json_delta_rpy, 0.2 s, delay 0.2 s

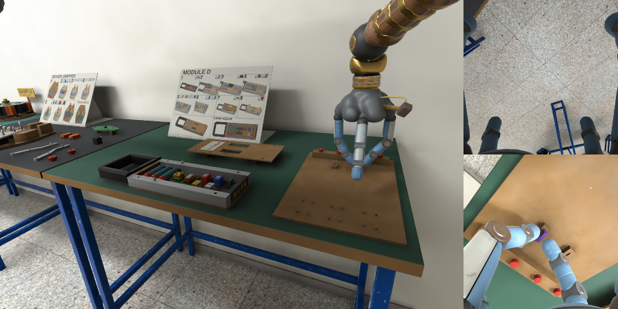R 688 -488 33, -1 -3 -100, 4 100 -3, 11, tips 0 -15 179, 146 0 158, 0 16 179, -146 0 157. L 249 867 216, 0 0 -100, 0 -100 0, 195, tips 0 110 179, 110 0 179, 0 -110 179, -110 0 179. Base. Camera -25 -467 306, 84 41 -35, 42 -91 -6

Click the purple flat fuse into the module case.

{"right": {"position": {"x": 0.1, "y": -0.6, "z": 0.0}, "rotation": {"roll": -0.3, "pitch": -0.3, "yaw": 0.0}, "grip": 0.00, "thumb": {"thumb_x": 0.0, "thumb_y": 2.8, "thumb_z": -0.9}, "middle": {"middle_x": 0.0, "middle_y": -3.9, "middle_z": -0.9}}}
